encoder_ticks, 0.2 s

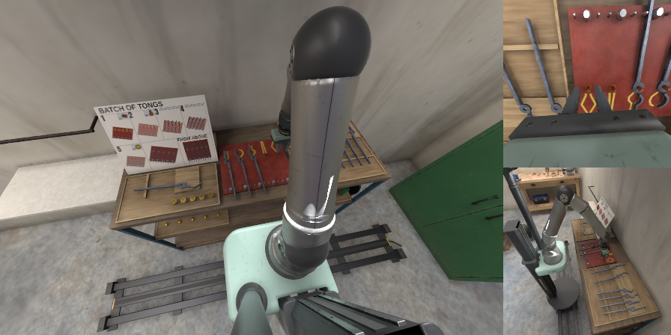R joints 0 24 -14 122 10 35 -25, 448 -91 75, 0 0 -100, -6 100 0, 28. Torso joints 508. Base. Camera 0 137 685, 52 -10 -85, -19 -98 0
2049,2317,1884,3442,2162,2447,1762,28,508,0,0,2048

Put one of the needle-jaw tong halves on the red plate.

2121,2350,1884,3386,2166,2468,1693,28,508,0,0,2048
